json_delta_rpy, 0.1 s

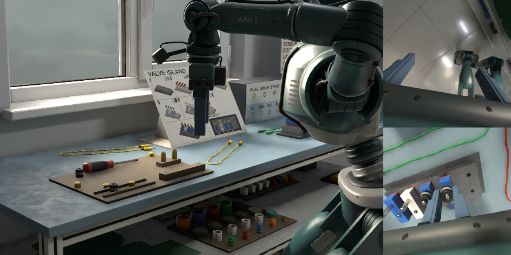R -23 -813 101, -1 0 -100, -71 -70 1, 21. L 348 370 259, 0 0 -100, 0 -100 0, 110. Base. Camera 287 1441 475, 7 -98 -21, -100 -8 1

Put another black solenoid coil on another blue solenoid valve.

{"right": {"position": {"x": 0.5, "y": 0.0, "z": -2.3}, "grip": 0.00}}
